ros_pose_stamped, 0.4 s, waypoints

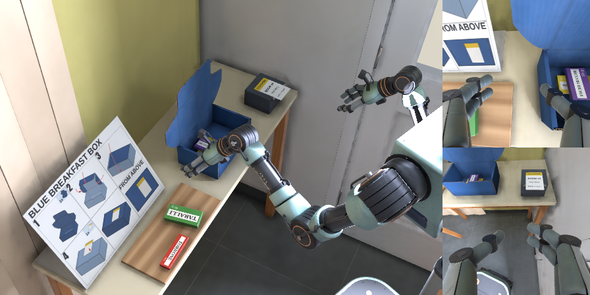R 489 -170 997, 65 28 -71, 39 -92 0, 35, tips 0 -27 146, 12 25 147, -12 25 147. L 660 330 917, 59 31 -74, 35 -93 -11, 75, tips 0 47 145, 12 -45 146, -12 -45 147. Base. Camera -260 1021 2248, 51 -44 -74, -65 -76 1
right_pose: {position: {x: 0.4893, y: -0.1704, z: 0.9969}, orientation: {x: -0.905, y: -0.185, z: -0.376, w: 0.078}}
right_gripper: {position: 0.0352}
right_thumb: {thumb_x: 0.0000, thumb_y: -0.0270, thumb_z: 0.1455}
right_index: {index_x: 0.0115, index_y: 0.0254, index_z: 0.1468}
right_middle: {middle_x: -0.0115, middle_y: 0.0254, middle_z: 0.1468}
left_pose: {position: {x: 0.6602, y: 0.3303, z: 0.9165}, orientation: {x: -0.922, y: -0.146, z: -0.339, w: 0.115}}
left_gripper: {position: 0.0748}
left_thumb: {thumb_x: 0.0000, thumb_y: 0.0468, thumb_z: 0.1451}
left_index: {index_x: 0.0115, index_y: -0.0448, index_z: 0.1463}
left_middle: {middle_x: -0.0115, middle_y: -0.0454, middle_z: 0.1468}
base: {forward: 0.0000, left: 0.0000, turn_left: 0.000}

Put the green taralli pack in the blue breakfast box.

right_pose: {position: {x: 0.4893, y: -0.1701, z: 0.9970}, orientation: {x: -0.905, y: -0.185, z: -0.375, w: 0.078}}
right_gripper: {position: 0.0360}
right_thumb: {thumb_x: 0.0000, thumb_y: -0.0269, thumb_z: 0.1456}
right_index: {index_x: 0.0115, index_y: 0.0258, index_z: 0.1469}
right_middle: {middle_x: -0.0115, middle_y: 0.0257, middle_z: 0.1469}
left_pose: {position: {x: 0.5869, y: 0.4363, z: 0.8721}, orientation: {x: -0.914, y: -0.193, z: -0.332, w: 0.130}}
left_gripper: {position: 0.0752}
left_thumb: {thumb_x: 0.0000, thumb_y: 0.0465, thumb_z: 0.1451}
left_index: {index_x: 0.0115, index_y: -0.0452, index_z: 0.1463}
left_middle: {middle_x: -0.0115, middle_y: -0.0457, middle_z: 0.1468}
base: {forward: 0.0001, left: -0.0001, turn_left: 0.000}
